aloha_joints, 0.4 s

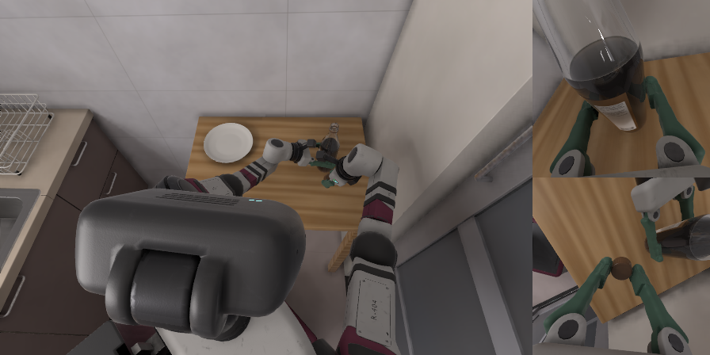R joints 66 -15 27 -160 76 -71, 511 147 129, 4 36 -93, 99 11 9, 30. L joints 26 19 37 -73 41 -104, 609 233 71, 77 -52 -37, -56 -83 0, 71. Torso joints 774. Camera 78 -76 919, 31 40 -86, 74 -67 -5
[0.447, 0.340, 0.648, -1.277, 0.716, -1.821, 0.71, 1.144, -0.256, 0.473, -2.795, 1.320, -1.245, 0.30, 0.774]

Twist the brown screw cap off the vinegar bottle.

[0.442, 0.339, 0.655, -1.284, 0.714, -1.813, 1.00, 0.870, -0.245, 0.630, -2.761, 1.104, -1.183, 0.00, 0.774]
